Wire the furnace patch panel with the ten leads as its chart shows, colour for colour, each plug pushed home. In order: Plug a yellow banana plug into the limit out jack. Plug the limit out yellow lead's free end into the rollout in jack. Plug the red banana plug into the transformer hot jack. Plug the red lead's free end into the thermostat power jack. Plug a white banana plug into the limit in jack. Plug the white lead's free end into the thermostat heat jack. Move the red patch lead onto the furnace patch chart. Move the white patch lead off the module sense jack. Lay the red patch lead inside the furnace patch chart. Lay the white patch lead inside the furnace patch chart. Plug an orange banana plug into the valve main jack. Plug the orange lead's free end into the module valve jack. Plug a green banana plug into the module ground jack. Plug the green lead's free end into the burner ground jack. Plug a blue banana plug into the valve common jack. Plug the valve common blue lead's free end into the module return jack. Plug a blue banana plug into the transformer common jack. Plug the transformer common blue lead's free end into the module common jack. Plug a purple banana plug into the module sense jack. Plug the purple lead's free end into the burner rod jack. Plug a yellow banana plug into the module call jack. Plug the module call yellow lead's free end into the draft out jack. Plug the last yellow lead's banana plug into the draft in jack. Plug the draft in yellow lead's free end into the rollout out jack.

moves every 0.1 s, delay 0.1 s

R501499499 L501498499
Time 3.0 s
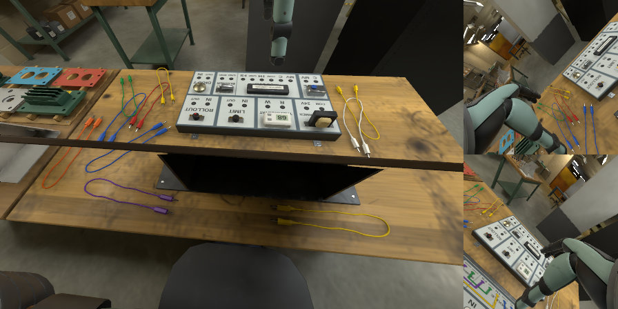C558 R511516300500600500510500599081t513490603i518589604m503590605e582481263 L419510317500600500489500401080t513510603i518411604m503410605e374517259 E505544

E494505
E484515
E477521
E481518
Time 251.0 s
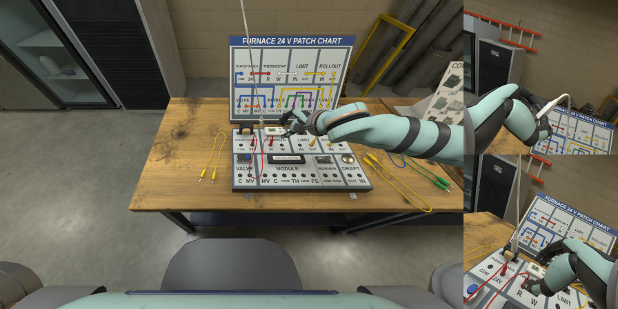C554 R543589341465592518508483598037t513514604i520564605m506564605e622549274 L487493348577547542548500412003t514473591i515452592m505462552e400505289 E500549

hold
hold
hold
hold
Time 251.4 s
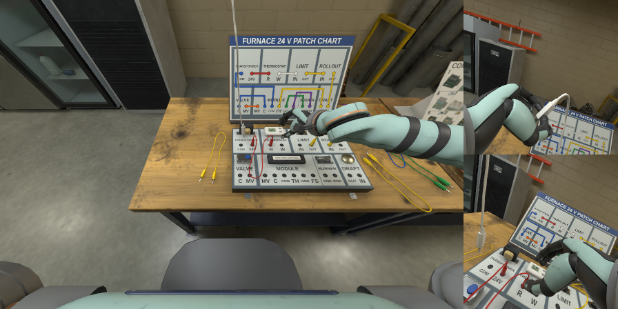C554 R543589341465592518508483598037t513514604i520564605m506564605e622549274 L487493348577547542548500412003t515473591i515452592m505462552e400505289 E500549

hold
hold
hold
hold
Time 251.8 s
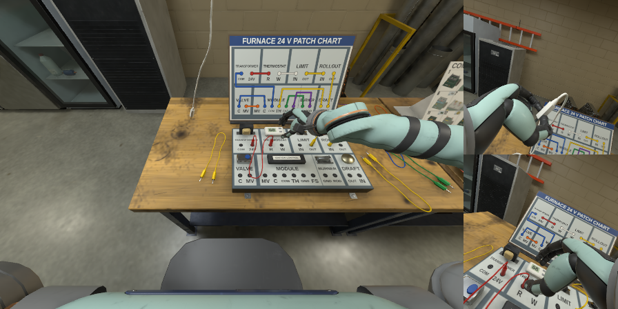C554 R543589341465592518508483598037t513514604i520564605m506564605e622549274 L487493348577547542548500412003t515473591i515452592m505462552e400505289 E500549

hold
hold
hold
hold
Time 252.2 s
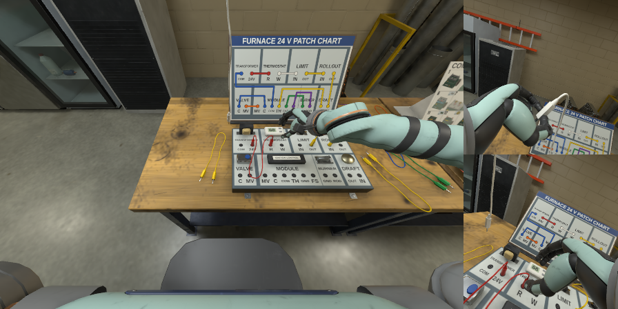C554 R543589341465592518508483598037t513514604i520564605m506564605e622549274 L487493348577547542548500412003t515473591i515452592m505462552e400505289 E500549

hold
hold
hold
hold
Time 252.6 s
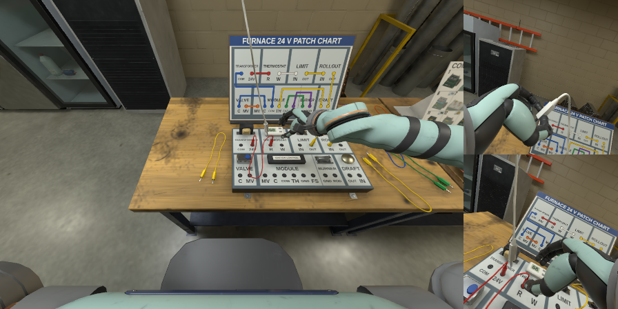C554 R543589341465592518508483598037t513514604i520564605m506564605e622549274 L487493348577547542548500412003t515473591i515452592m505462552e400505289 E500549

hold
hold
hold
hold
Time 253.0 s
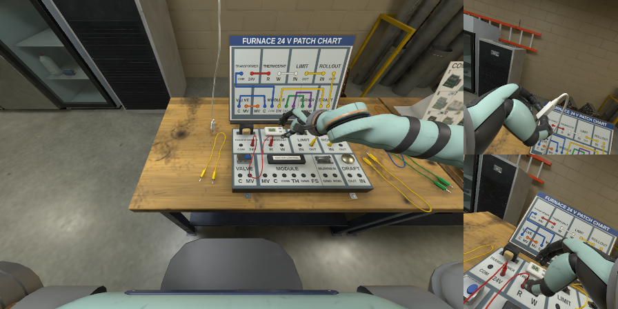C554 R543589341465592518508483598037t513514604i520564605m506564605e622549274 L487493348577547542548500412003t515473591i515452592m505462552e400505289 E500549

hold
hold
hold
hold
